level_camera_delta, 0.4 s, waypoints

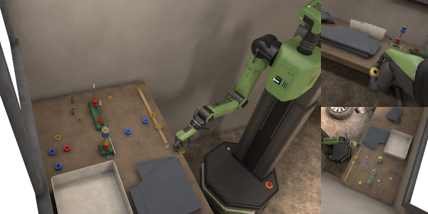R 253 1317 937, -6 93 -37, -91 -20 -35, 17, tips 17 24 106, 18 69 107, 6 44 68, -10 41 61. Base. Camera 2109, 8 73 68, 99 -11 0

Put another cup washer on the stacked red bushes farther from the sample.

R499499499501501497485t499503499i500495499m500501496r500502496
